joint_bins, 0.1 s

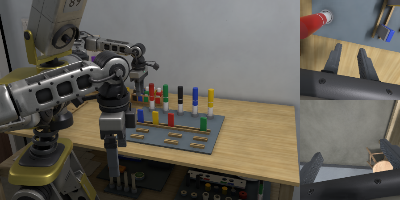R joints 9 110 12 120 118 -98 32, 301 -364 1127, 0 0 -100, 0 100 0, 110. L joints 74 106 -81 119 -90 83 -5, 272 470 957, 0 1 -100, -31 -95 -1, 31. Torso joints 427. Base. Camera 423 -987 1524, -7 92 -38, 100 6 -4

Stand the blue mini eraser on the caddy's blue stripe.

128 128 128 128 128 128 128 255 126 121 130 138 126 128 146 72 128 128 128 128
